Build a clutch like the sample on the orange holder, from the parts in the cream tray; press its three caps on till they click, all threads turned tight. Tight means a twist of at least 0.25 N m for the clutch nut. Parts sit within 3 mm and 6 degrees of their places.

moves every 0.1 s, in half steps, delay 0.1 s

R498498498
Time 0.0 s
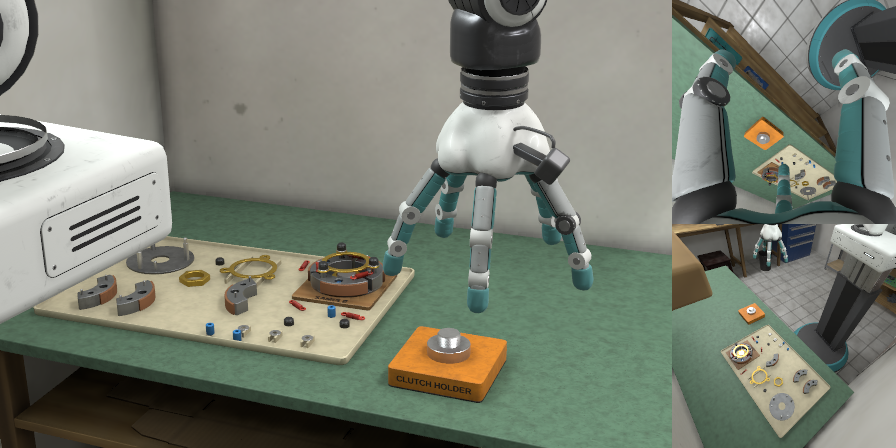C522 R533603490500600500414500551158t500410647i585472647m553573647r447573647l415472647e475461464

B504501500
B513504500
B524507500
B534510500
B539512500
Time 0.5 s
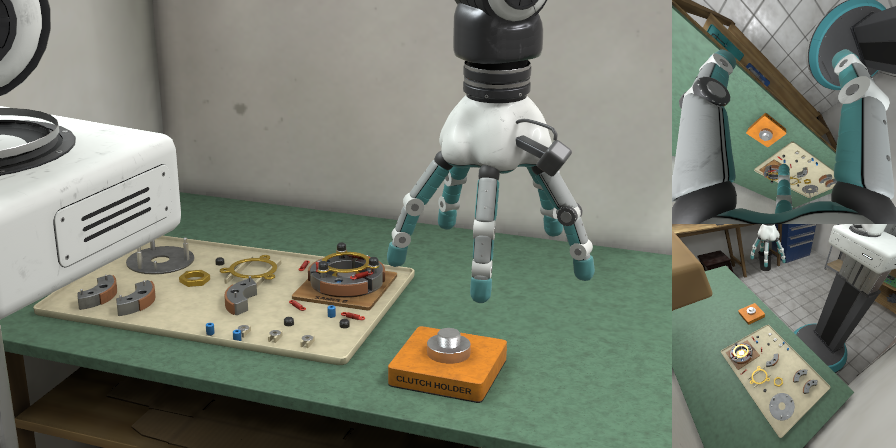C522 R535602496500600500414500551158t500410647i585472647m553573647r447573647l415472647e476461469

B539512500
B533510500
B524508499
B513504499
hold
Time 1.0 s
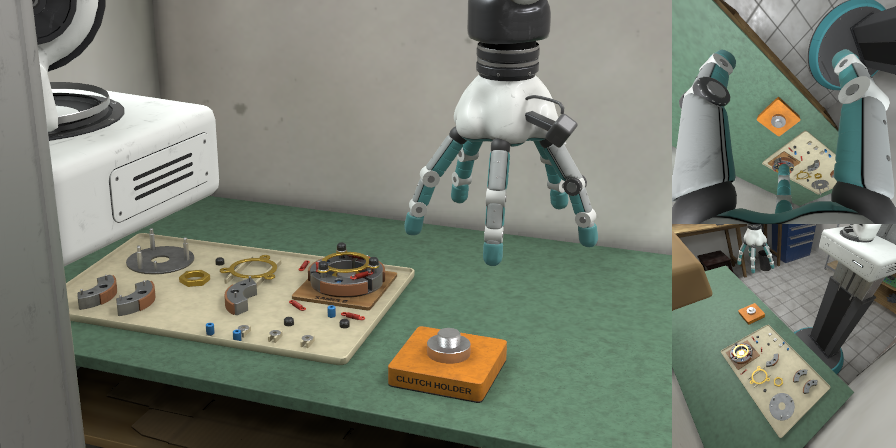C522 R540603515500600500414500551158t500410647i585472647m553573647r447573647l415472647e481461488

hold
hold
hold
hold
hold
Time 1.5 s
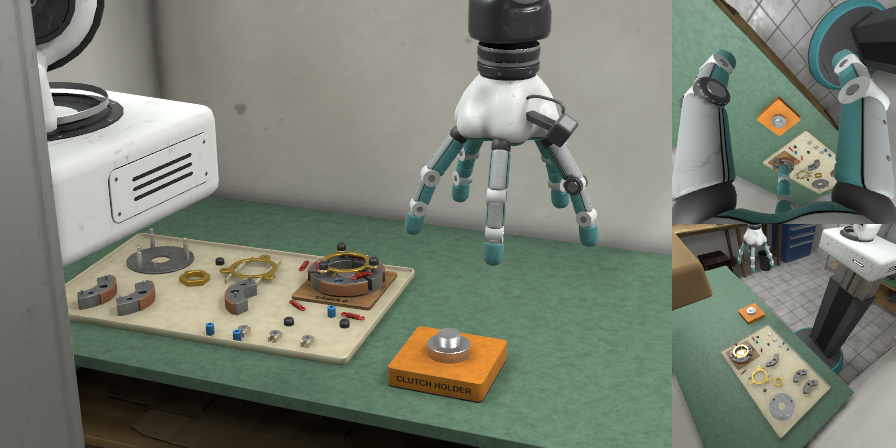C522 R540603515500600500414500551158t500410647i585472647m553573647r447573647l415472647e481461489

hold
Rt500501500i503499499m499499500r501499500l497499499
Rt500502500i511497494m500500499r500500499l489497494
Rt500522507i512496494l488496494
Rt500522506i512496493m500499499r500499499l488496493
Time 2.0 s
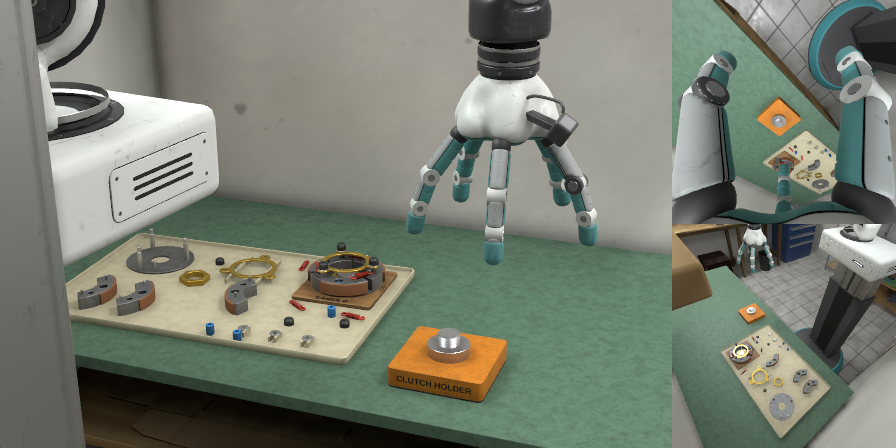C522 R540603515500600500414500552158t500412647i591470644m552572646r448572646l409470644e481461489

Rt500522505i511496493m499498500r501498500l489496493
Rt500523503i509497494m498497501r502497501l491497494
Rt500519502i508498494m497497501r503497501l492497494
Rt500514500i506498494m497497500r503497500l494498494
Ri505498495l495498495
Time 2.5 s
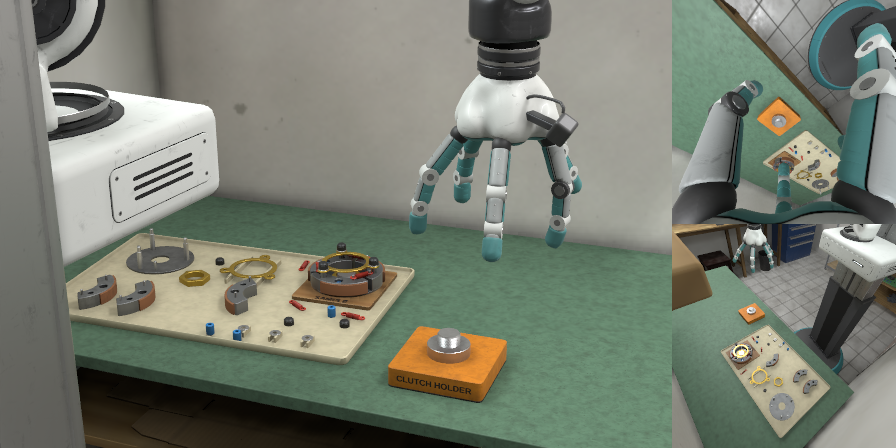C522 R540603515500600500414500552132t500449655i606466635m550569647r450569647l394465635e481461489

Rt500505499i505498495m498497500r502497500l495499495
Rt500506498m498496500r502496500
Rt500507498m497496500r503496500
Rt500506498m498497500r502497500
Rt500507497
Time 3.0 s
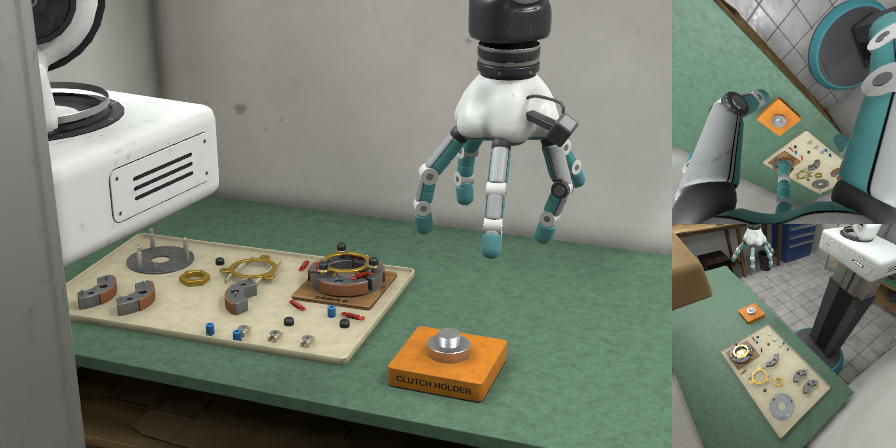C522 R540603515500600500414500552116t500459652i611464630m546563647r454563647l390464630e481461489

Rt500507497
R498498498t500507496
R496498497t500506497
hold
R498498498
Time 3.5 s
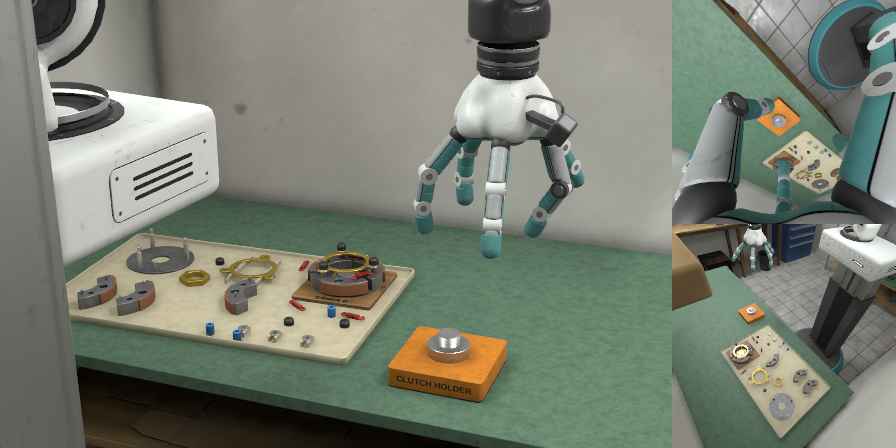C522 R540603515500600500414500552108t500469647i611464630m546563647r454563647l390464630e481461489

hold
hold
R490496508
R479496522500498500500
R467502534500496500500
R457508544500494500500
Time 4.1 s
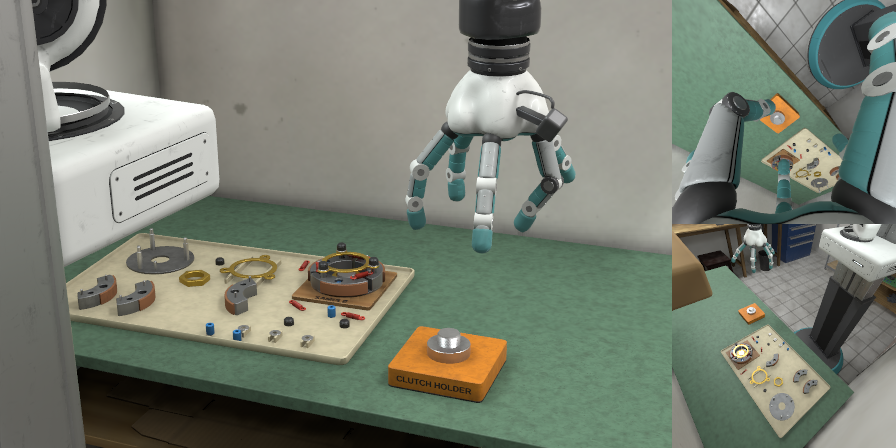C522 R537602518500600500414500551108t500470647i611464630m546563647r454563647l390464630e480460490

R448512557502494500500
R442516568502492500500
R435520573500492500500
R432520576500492500500
R432520576502490500500
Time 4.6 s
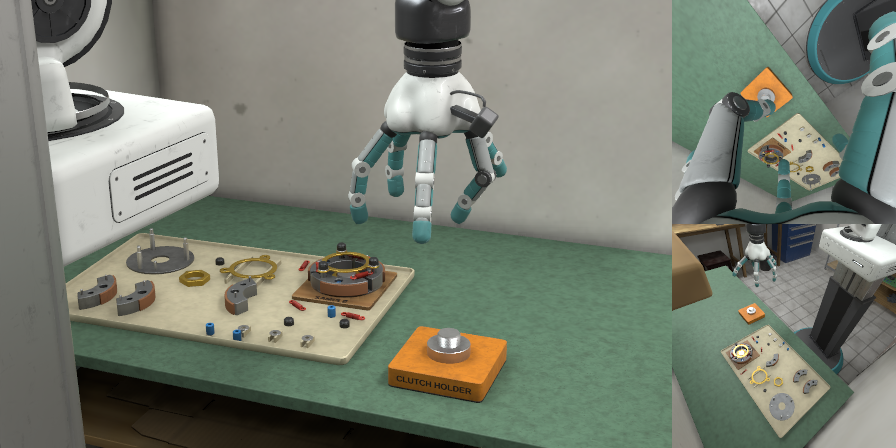C522 R522607536500600499411501545108t500470647i611464630m546563647r454563647l390464630e476461499

R434522577502490500500
R434524577502492500500
R434524577502492500500
R432524576502492502500
R434522577502492502500
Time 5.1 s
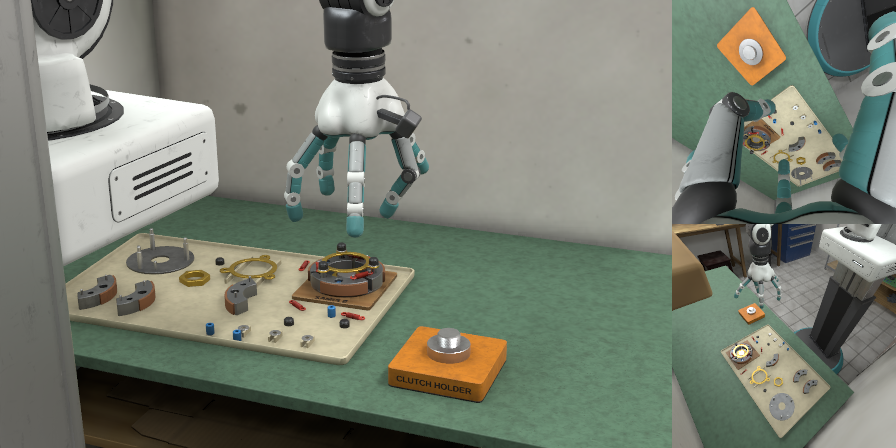C522 R503614558501600500407501537108t500470647i611464630m546563647r454563647l390464630e471465513

R434524577502492500500
R434526577502492500500
R434524575502492500500
R434524575502490500500
R434526577502490500500
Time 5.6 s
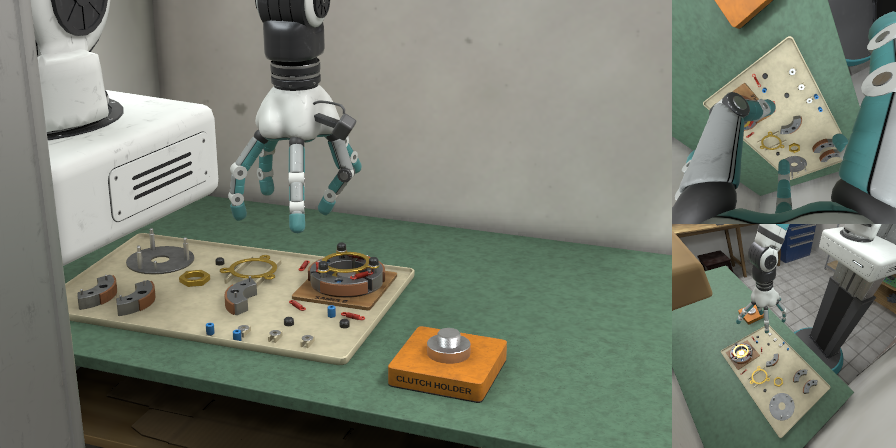C522 R484621580501600500404501530108t500470647i611464630m546563647r454563647l390464630e463472527

R434526577502492502500
R436526575500492502500
R436526575502492500500
R434526575502492500500
R434526575502492500500
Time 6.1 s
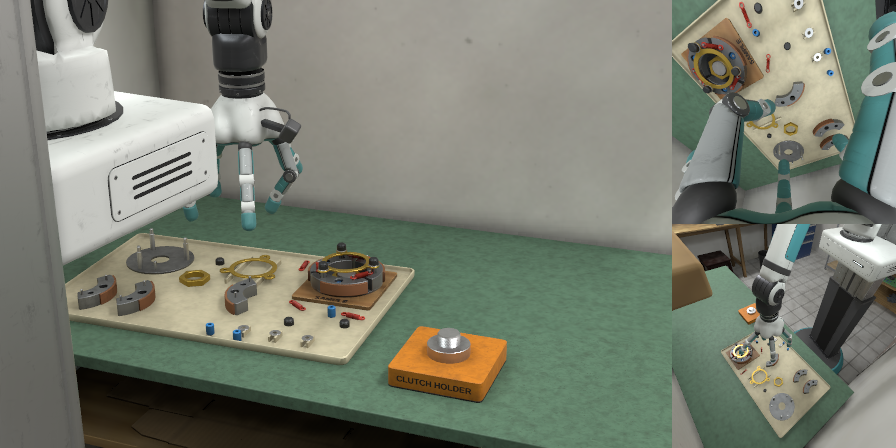C522 R466629602500600500402500522108t500470647i611464630m546563647r454563647l390464630e454484540

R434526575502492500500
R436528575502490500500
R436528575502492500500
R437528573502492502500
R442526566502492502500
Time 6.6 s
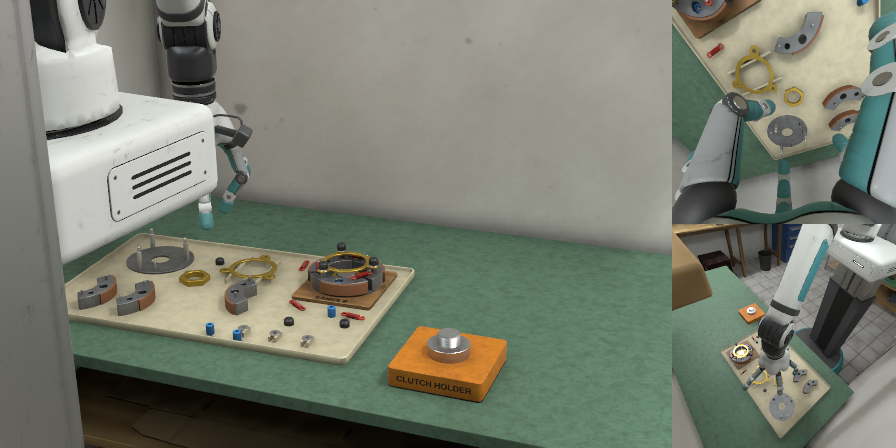C522 R447637624501600500401501514108t500470647i611464630m546563647r454563647l390464630e444500551

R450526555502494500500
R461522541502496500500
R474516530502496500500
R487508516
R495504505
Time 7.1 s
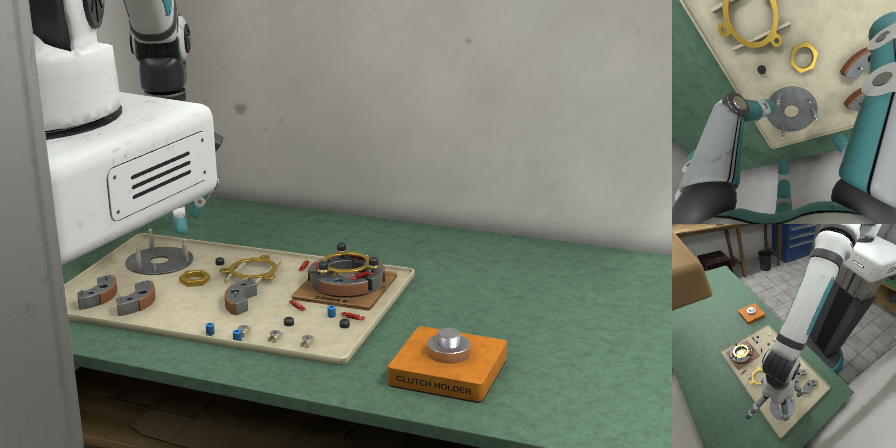C522 R436644637500600500400500509108t500470647i611464630m546563647r454563647l390464630e437516557

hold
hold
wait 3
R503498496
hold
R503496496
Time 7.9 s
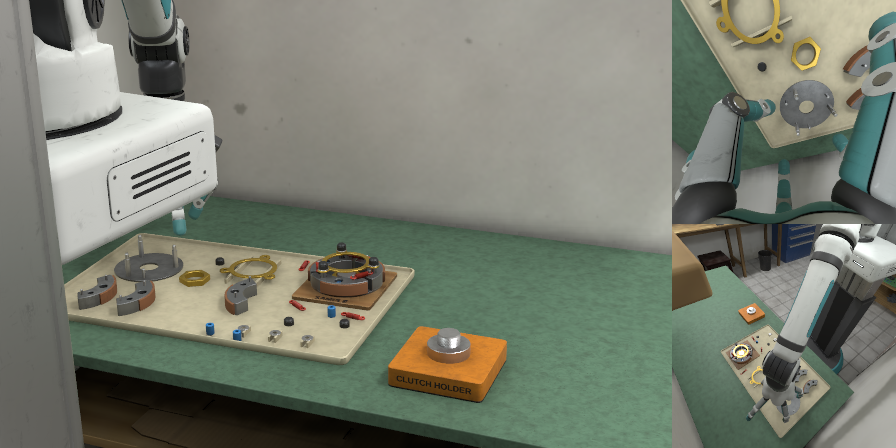C522 R436644637500600500400500509108t500470647i611464630m546563647r454563647l390464630e437518557

hold
hold
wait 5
R489522473500502500500
R479546453500504500500
R485550462
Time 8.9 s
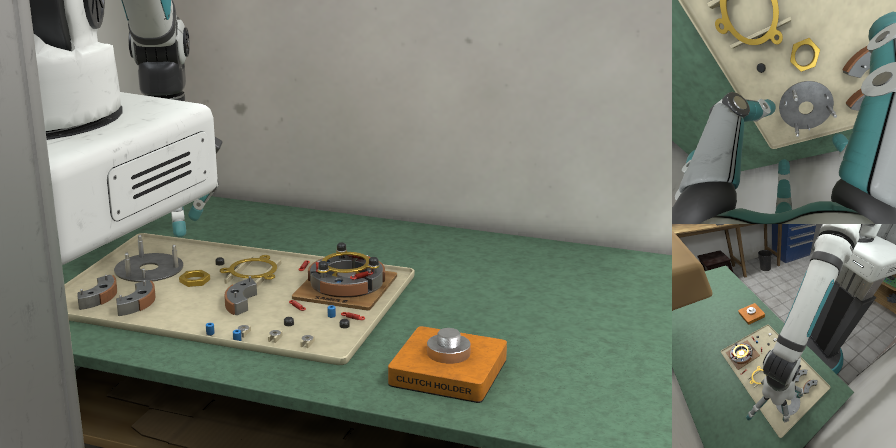C522 R435646635500600500400500509108t500470647i611464630m546563647r454563647l390464630e436517557

R494540487
R501530496
R502522498
R501514496
R500508498
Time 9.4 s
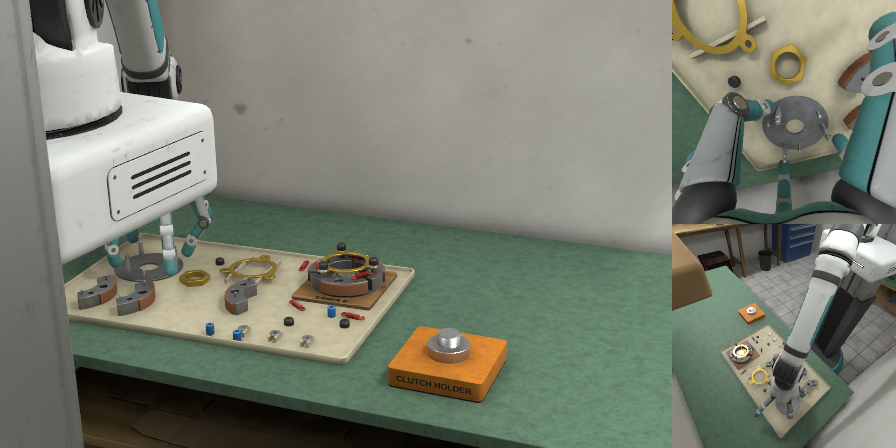C522 R433657631500600500401500510108t500470647i611464630m546563647r454563647l390464630e435523558

hold
hold
hold
Rt500510499m495494500r505494500
hold
Rt500508500m496494500r504494500
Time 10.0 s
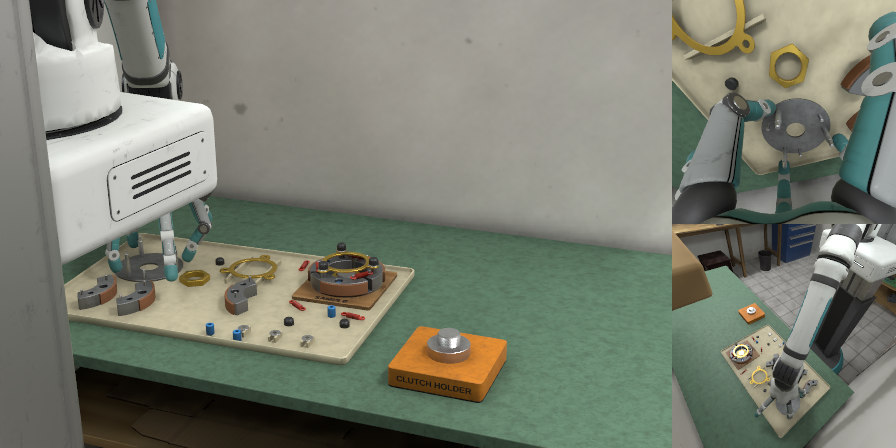C522 R433659631500600500401500510104t500472647i611464630m545562647r455562647l390464630e435524558

Rm497496500r503496500
Rt500504500m496493500r504494500
Rt500506499m494491500r505491500
Rt500508498m493489500r506490500
Rt500509496m492489500r508489500
Rt500511494m492489501r508489501
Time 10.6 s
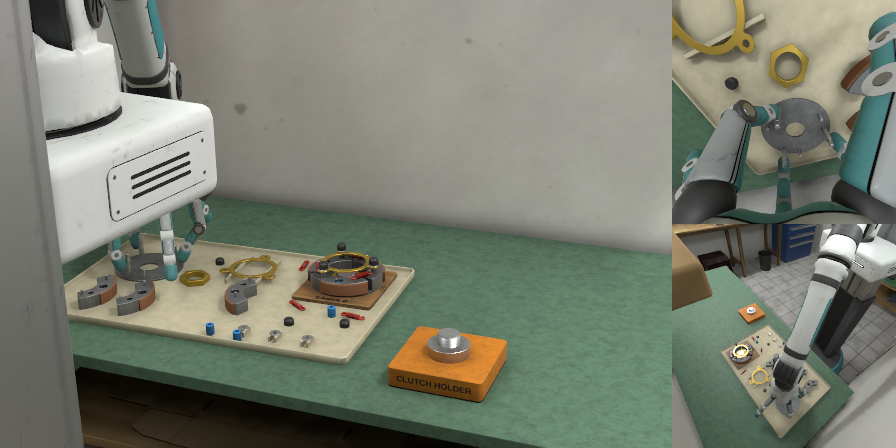C522 R433659631500600500401500510092t500478648i611464630m541556646r459556646l390464630e435524558

Rt500512492r508490501
hold
hold
R501484496
R505472493
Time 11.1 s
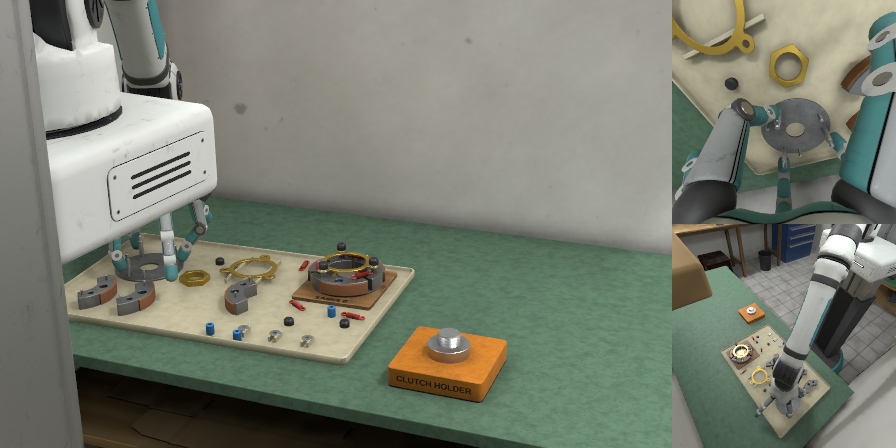C522 R433659631500600500401500510091t500478646i611464630m541557646r459556646l390464630e435524558

R520466483
R534464470
R551466457500502500500
R563468449
R571472441
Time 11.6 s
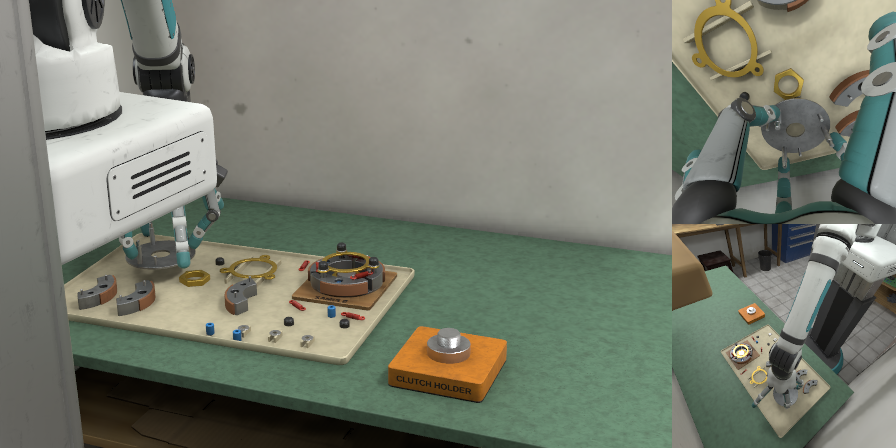C522 R440651625500600500401500511091t500479646i611464630m541557646r459556646l390464630e439513556

R577474438
R580478434500502500500
R580480434
R580482434498502500500
R580484436
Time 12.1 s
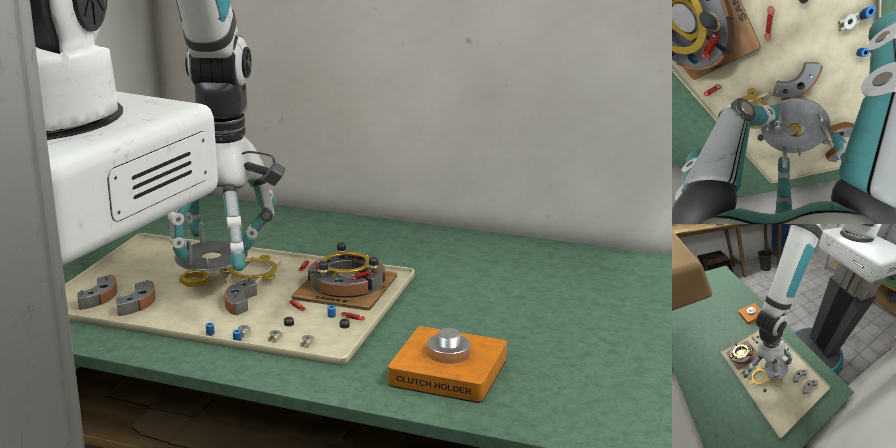C522 R462645608500600501401500512091t500479646i611464630m541557646r459556646l390464630e451499550

R580484434
R580484434500502500500
R580486434
R580488436
R580488434500502500500
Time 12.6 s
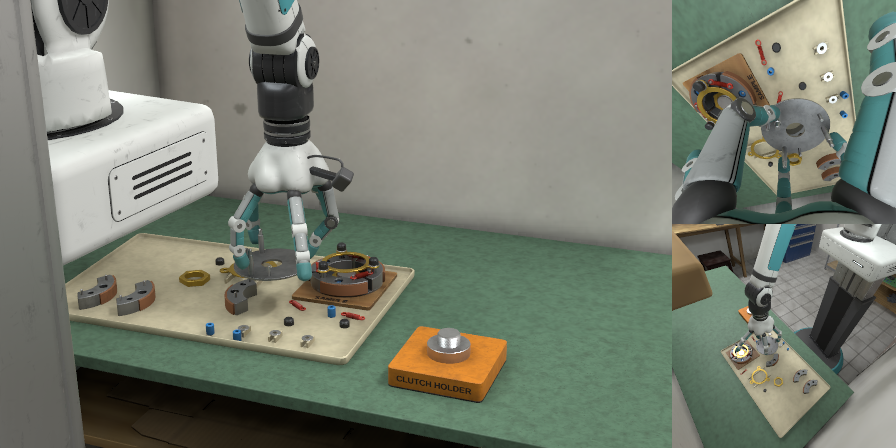C522 R484642591500600500401500513091t500478646i611464630m541557646r459556646l390464630e465491542

R580488434
R580490434
R580490434498502500500
R581490432
R580492434
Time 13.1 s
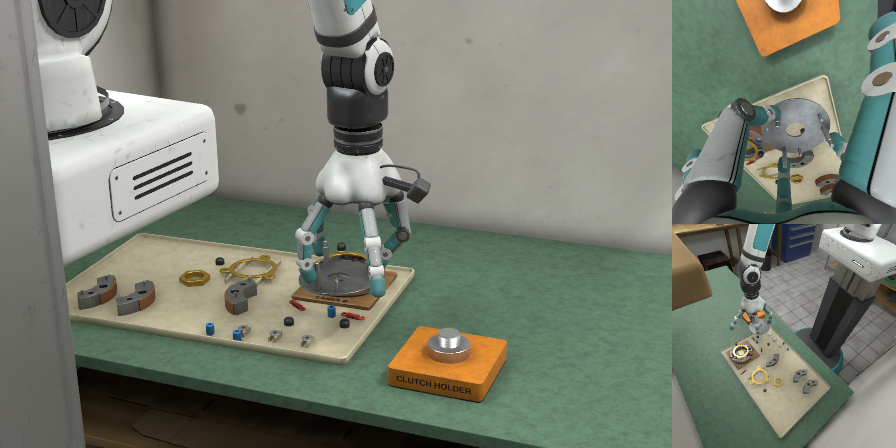C522 R506640573500600500401500515091t500478646i611464630m541557646r459556646l390464630e479488532

R580494434500502500500
R578494436
R573496441
R563498449
R549500459
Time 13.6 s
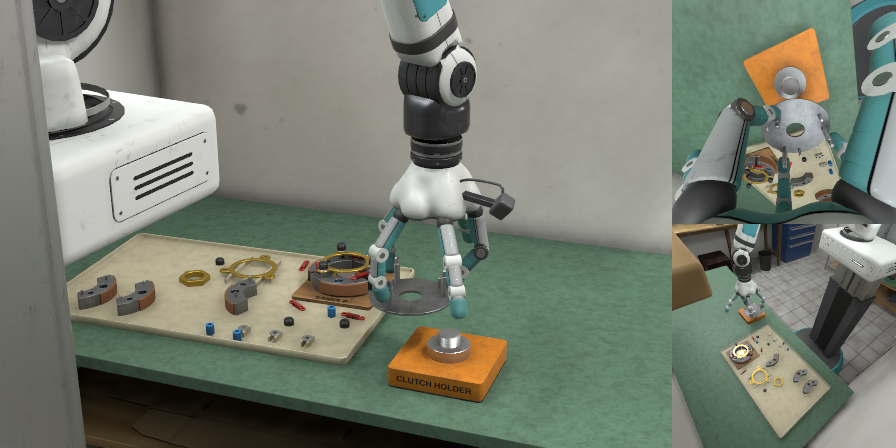C522 R528639556500600500401500516091t500478646i611464630m541557646r459556646l390464630e492487521

R535502468500502498500
R520504481
R510502492
hold
hold
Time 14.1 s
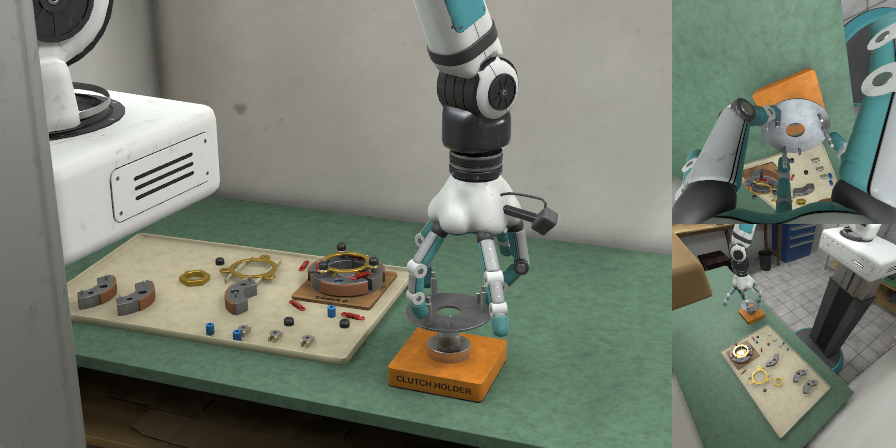C522 R537640549500600500401500516091t500478646i611464630m541557646r459556646l390464630e497489517

hold
hold
hold
R496498499
hold
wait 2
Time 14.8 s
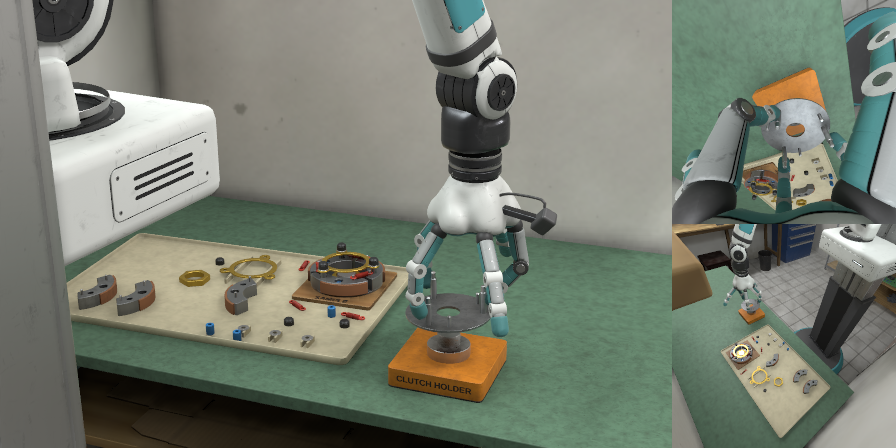C522 R537640549501600500401501517091t500478646i611464630m541557646r459556646l390464630e497489517

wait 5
R500510498500500502500
R501524496
R501524496
R500514498
R498508498
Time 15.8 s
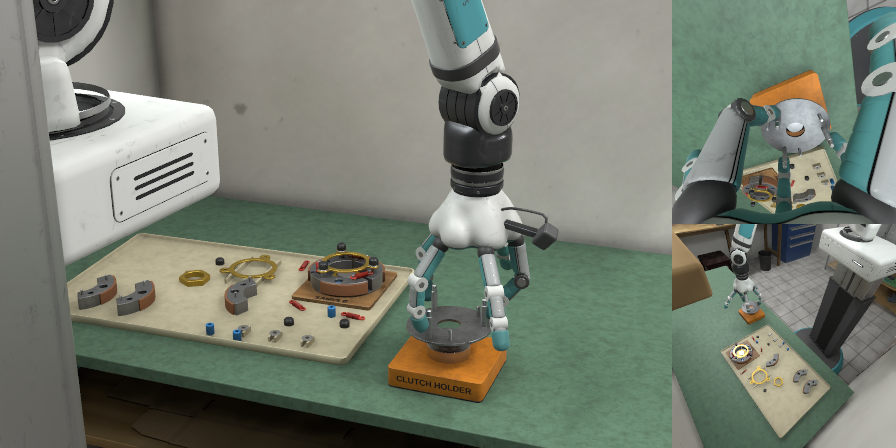C522 R537645549500600500401500516091t500478646i611464630m541557646r459556646l390464630e498493518

R498506498
R500506500
R500506500
R498502498
hold
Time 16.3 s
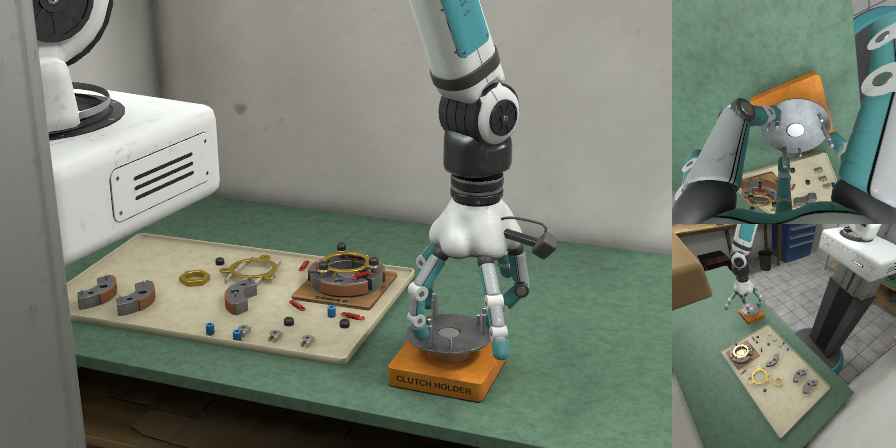C522 R537647549500600500401500516091t500479646i611464630m541557646r459556646l390464630e499495519

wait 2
R498500500
R498502500
R500506498
R500508498
R498506498
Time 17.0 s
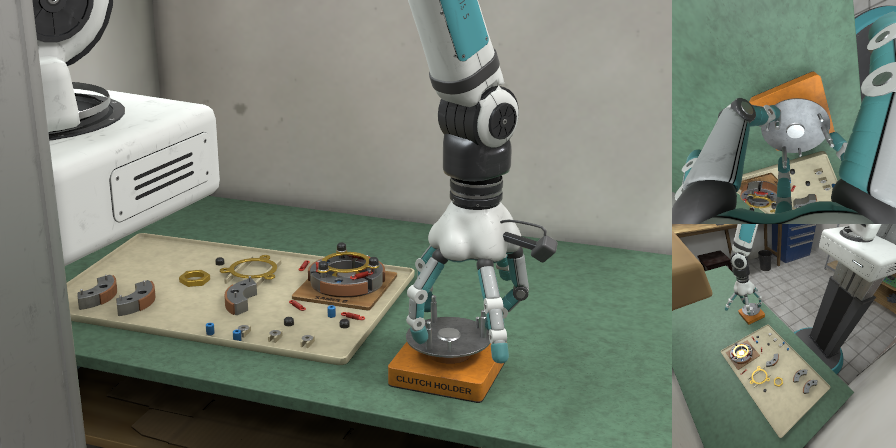C522 R537648549500600500401500516091t500479646i611464630m541557646r459556646l390464630e500496519

hold
hold
R500498500
hold
hold
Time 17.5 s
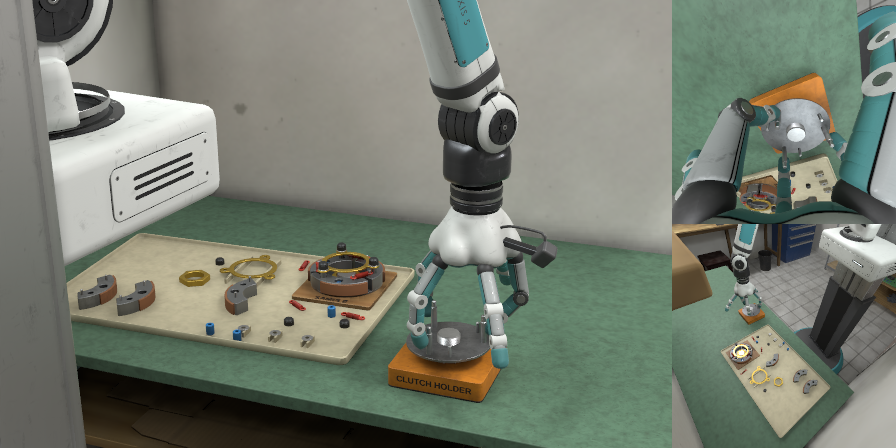C522 R537650549500600500401500517091t500479646i611464630m541557646r459556646l390464630e500497519

R498498498t500501501m498498500r501498500l499499499
Rt500491504m500501501r499501501
Rt500474507i502500499m504506502r495507502l498499499
Rt500449503i500500501m508511501r492511501
Rt500449499m508511500r492511500
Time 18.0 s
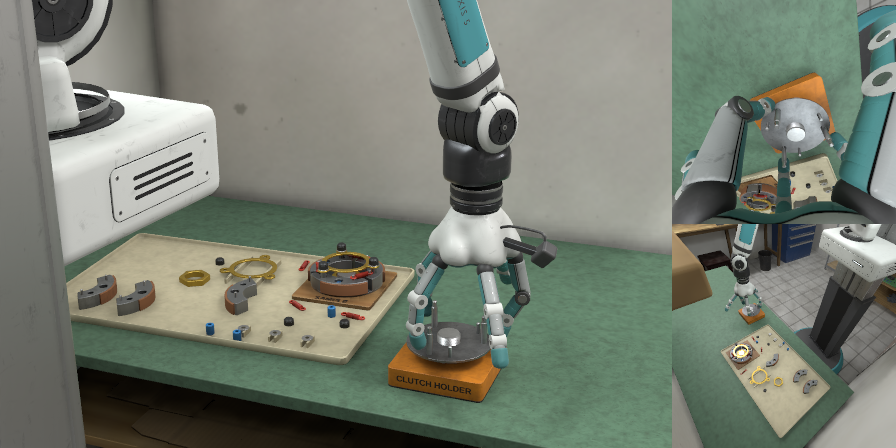C522 R537650549500600500401500516110t500461652i612464629m544561648r456561648l388463629e500497519

Rt500459494i501500500m507510499r493510499
Rt500479494r496506499
Rt500489496
hold
Rt500498500
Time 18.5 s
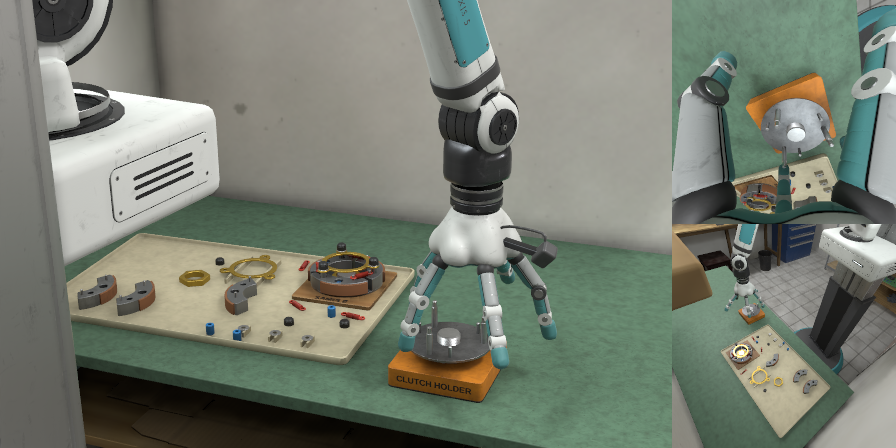C522 R537650549500600500401500517158t500410647i613463629m553573647r447572647l387463629e500497519

R498496498t500505500m499499500r501499500
R498484498t500509500m497496500r503496500
R500468500t500512500m495493500r505493500
R498450500t500510500m494492500r506492500
R491444504500502500500t500508500m494492500r506492500
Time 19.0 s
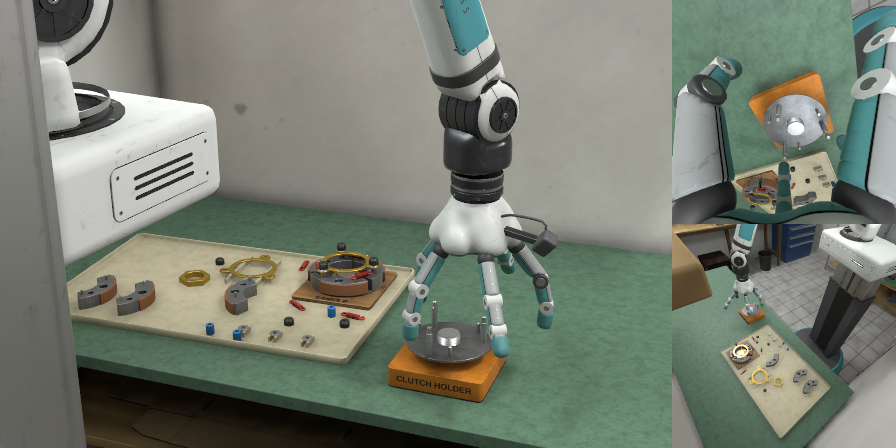C522 R537645549500600500401500517147t500420647i613463629m548567647r451567647l387463629e499494519

R467456524500504500500t500506499m494492499r506492499
R438474545500504500500t500504499m494492499r506492499
R423486558500506500500t500505500m494492500r506492500
R417494561500506500500t500506500m494492500r506492500
R417498561500506500500t500507500m494491500r507491500
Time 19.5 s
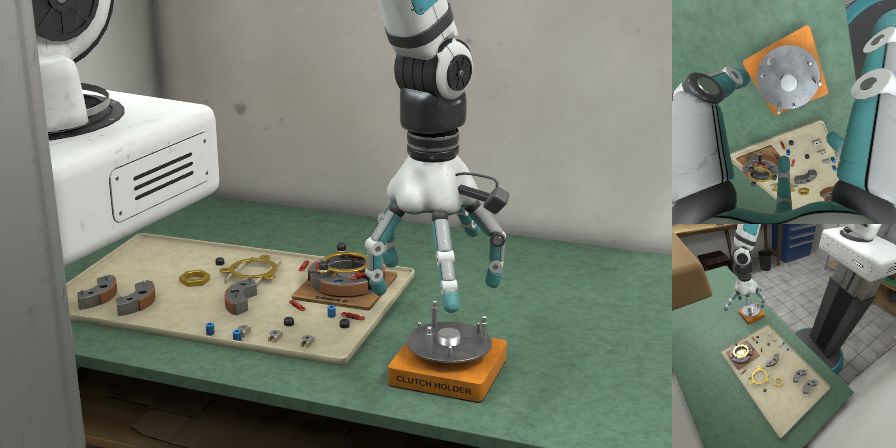C522 R523637560500600500402500521121t500430646i613464629m539555647r460555647l387463629e489486522

R417502561500506500500t500508500m493491500r507490500
R417504561502506502500t500508500m493490500r507490500
R417504561502506502500t500508500m493490500r507490500
R419504559500506500500t500508500m493490500r507491500
R419506559500506500500t500508500m493490500r507491500
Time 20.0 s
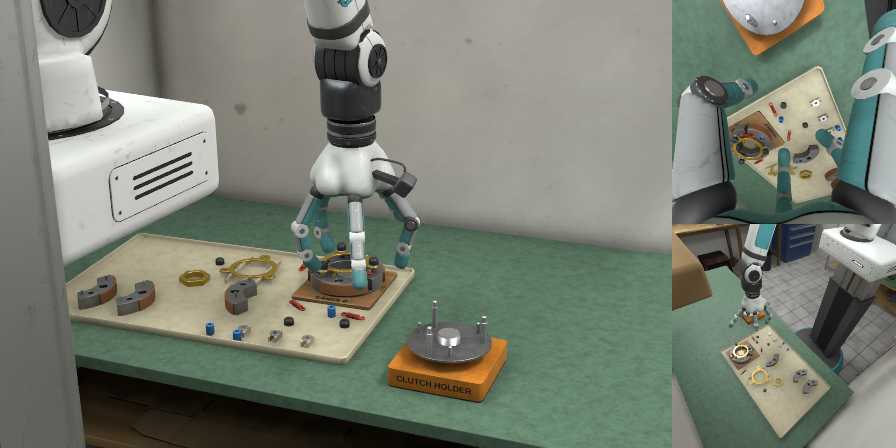C522 R500638577500600500404500527090t500442646i613464629m530541647r471540647l387463629e476486533

R419506561502506500500t500509500m493490500r507490500
R417508561502506502500t500510500m496494500r506492500
R419508561502506502500t500510500m497496500r503496500
R419510559502506500500t500511500m498497500r502497500
R419510559500506500500m499499500r500499500
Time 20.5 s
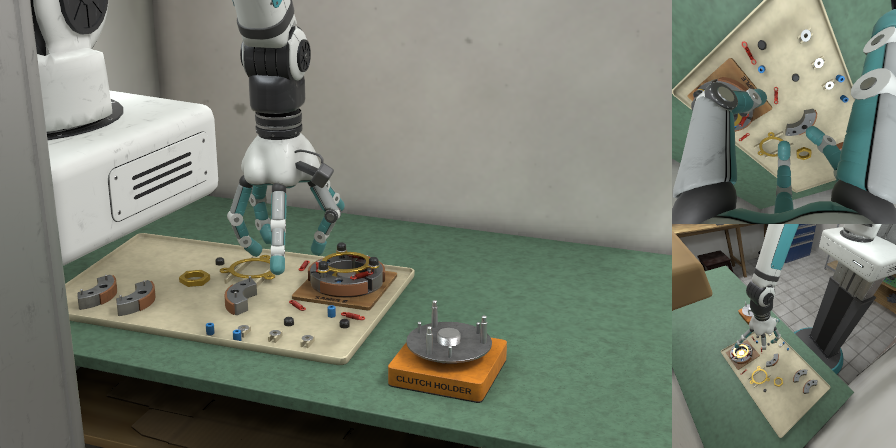C522 R477640595500600500405500532063t500456646i613464629m522530647r479530647l387463629e462490543

R419510559500506500500t500505498i499500501m496494498r504494498l501501502
R419512559502506502500t500501500i499500500m499499500r500499500l499500500
R421514558502506502500t500503500
R428514553502506500500t500504499i499500500m498497499r502497499l501500501
R438514545502504500500t500512496i499500501m493491496r507491496l504501504
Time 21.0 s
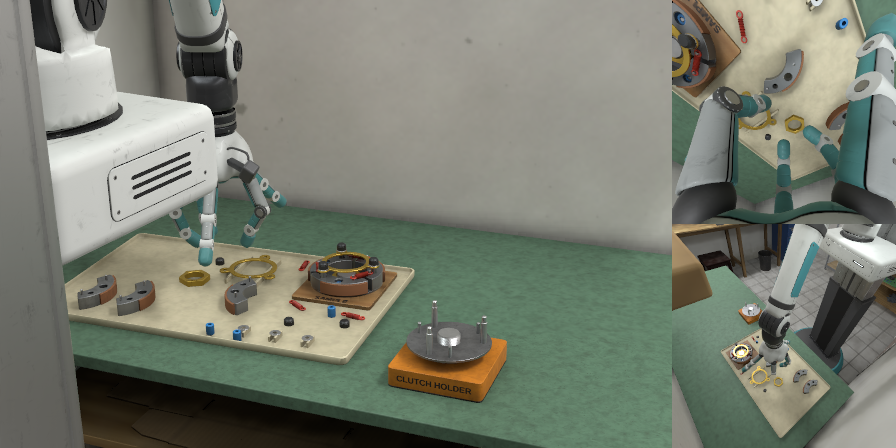C522 R454644612500600499408501538054t500463646i610464632m520528646r480527646l387464629e448499550

R452512535502504500500t500500501i504499496m501501500r499501500l500500499
R467510524t500498502i503499497
R481506513i504499496
R493504503t500498501i502499498r498503501
Rl499500500
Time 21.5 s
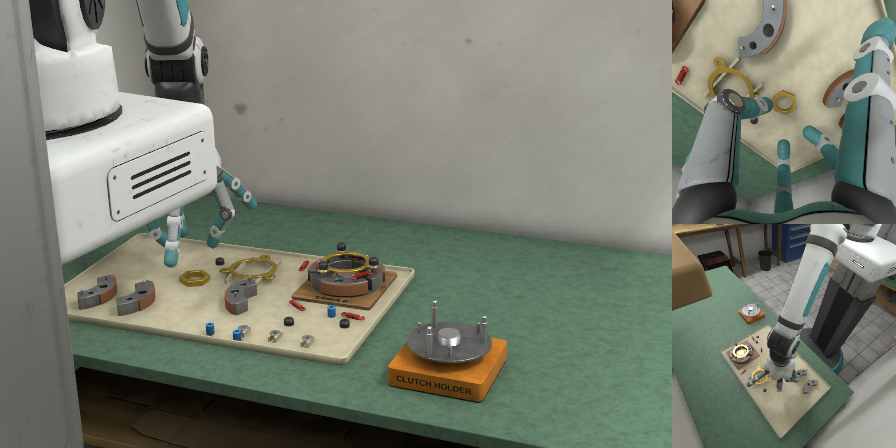C522 R444648620501600500409501540052t500466646i608465633m520528646r480527646l388464629e441506554

Rl500500501
Ri504499496l500500501
hold
hold
Ri502499498
hold
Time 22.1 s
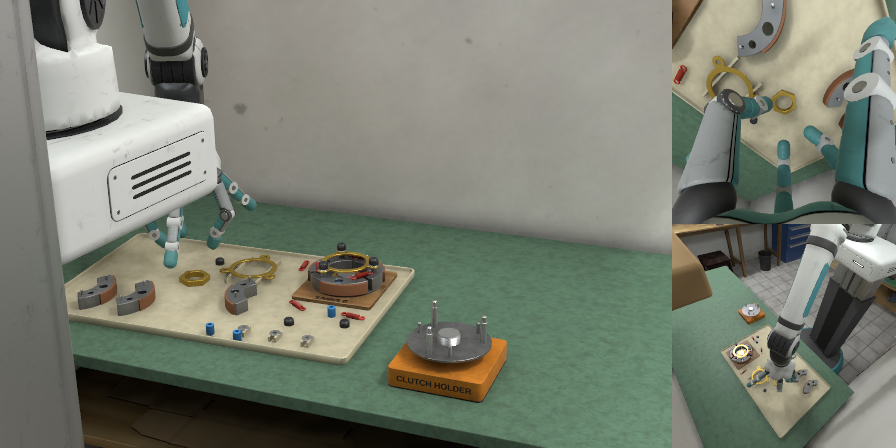C522 R444648620500600500408500540053t500465647i608465633m520528646r479528646l388464630e441507554

R503498496
Ri504499496
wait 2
R503522494500494500500i502499498
R504544493500490502500
R503548494
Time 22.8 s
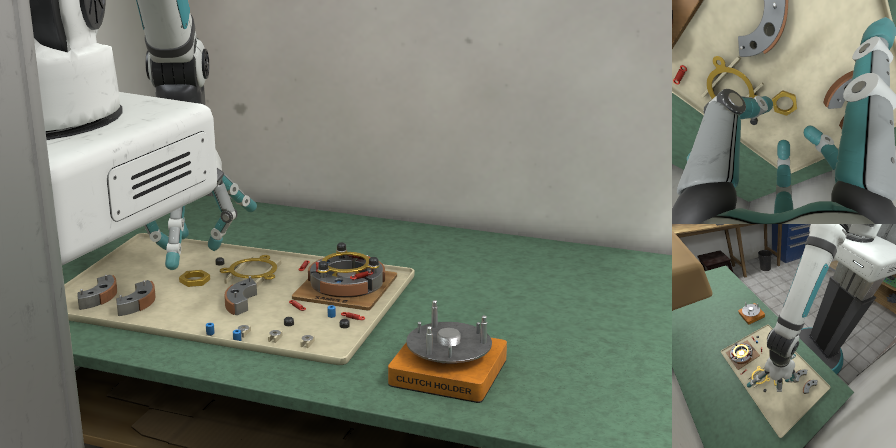C522 R445650619500600500408500539053t500465647i608465633m520528646r479528646l388464630e442508554

R503538496500498500500
R500528498i504499496
R498520498
R500512498
R501508496i506498494
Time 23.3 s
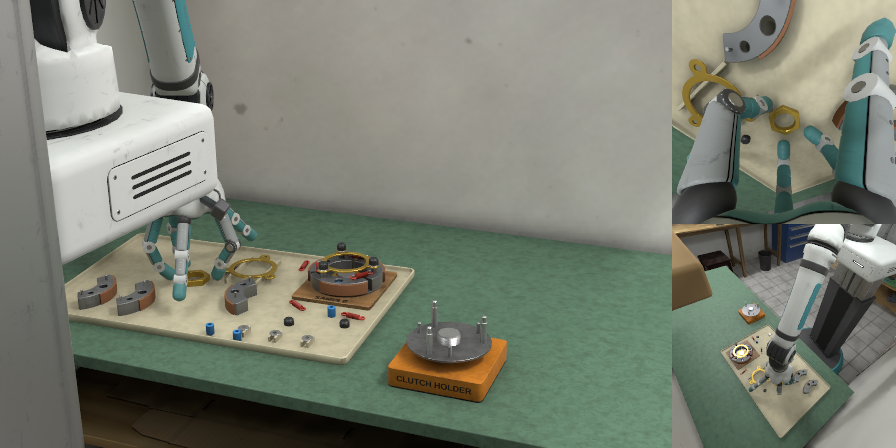C522 R445660619500600499407500536053t500465647i608465634m521528646r479528646l388464630e442517557

R501504496
R501502496
Ri504499496
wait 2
Rt500503500i503499497m498498500r502498500
Rt500507500m496495500r504495500
Rt500510500m494492500r506492500
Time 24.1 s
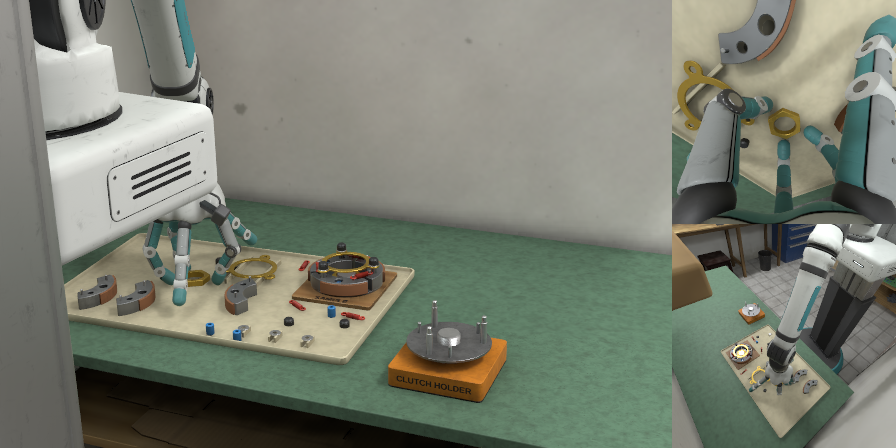C522 R445662619500600500407500536053t500465647i610464632m520528646r480528646l388464630e442518557

Rt500501500m500499500r500499500
Rt500503498i502499498m498497499r502498499l500500499
Rt500505497i499500501m497496498r503497498l503501503
Rt500507497i495501504m496495498r504495498l506502505
Ri494502505m496495498l507502505
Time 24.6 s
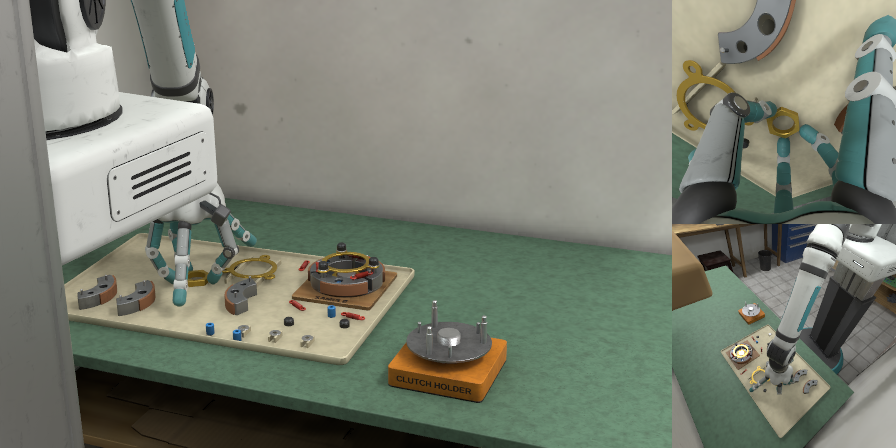C522 R445662619500600500407500536040t500473645i609464633m517523646r483523646l391465632e442518557

Rt500506498i494502505r504495498l506502505
Ri495502504l506502504
Rl506502504
R500492498i497501502
R501480496l505502503
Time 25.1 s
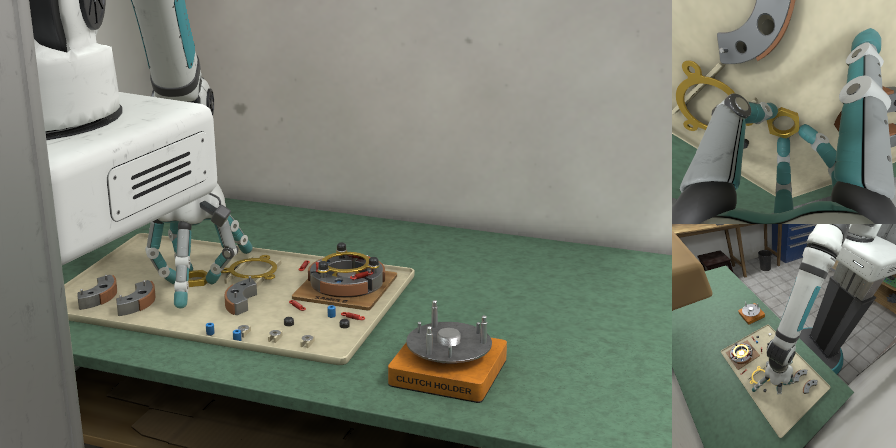C522 R445662619500600500407500536038t500474645i602467639m516522646r483522646l400468640e442518557

R510468490500502500500r504496498l505502503
R527462479500506500500i498501501l505501503
R544462464500512500500
R559464450500518500500i497501502l503501501
R571466441500520500500i496501502m496495498
